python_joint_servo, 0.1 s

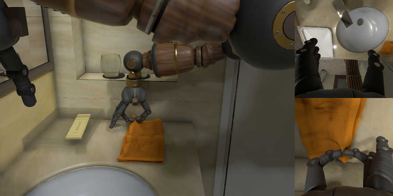R joints 31 13 51 9 -82 -21, 616 -373 29, 2 -3 -100, 97 24 2, 1, tips 0 -12 128, 23 86 142, 0 6 131, -23 79 145. L joints 54 0 62 0 -115 90, 700 236 313, 0 0 -100, 0 -100 0, 126, tips 0 76 145, 23 -74 147, 0 -74 147, -23 -74 147. Torso joints 905. Camera 484 522 445, 8 -94 -33, -100 -9 0
right.servo_j([0.546, 0.219, 0.890, 0.163, -1.423, -0.374])
right.gripper.move(0.001)
right.move_thumb(0.000, -0.012, 0.128)
right.move_index(0.023, 0.086, 0.142)
right.move_middle(0.000, 0.006, 0.131)
right.move_ring(-0.023, 0.079, 0.145)
left.servo_j([0.936, 0.000, 1.074, 0.000, -2.010, 1.571])
left.gripper.move(0.126)
left.move_thumb(0.000, 0.076, 0.145)
left.move_index(0.023, -0.074, 0.147)
left.move_middle(0.000, -0.074, 0.147)
left.move_ring(-0.023, -0.074, 0.147)
torso.move(0.905)

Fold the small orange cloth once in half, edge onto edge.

right.servo_j([0.533, 0.228, 0.940, 0.172, -1.461, -0.372])
right.gripper.move(0.000)
right.move_thumb(0.000, -0.007, 0.126)
right.move_index(0.023, 0.083, 0.143)
right.move_middle(0.000, -0.004, 0.125)
right.move_ring(-0.023, 0.078, 0.145)
left.servo_j([0.936, 0.000, 1.072, 0.000, -2.009, 1.571])
